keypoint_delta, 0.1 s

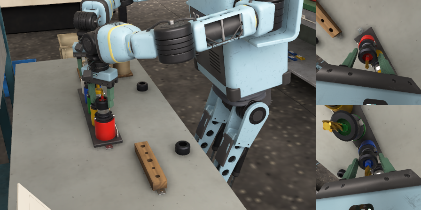R -269 586 1346, 0 100 0, -100 0 -3, 60. L -188 579 1089, 0 100 0, -88 0 47, 60. Base. Camera 727, 0 48 88, 100 0 0

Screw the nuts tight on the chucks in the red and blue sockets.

R501500500490500534508500466 L499499500492501463510501538 B500500500
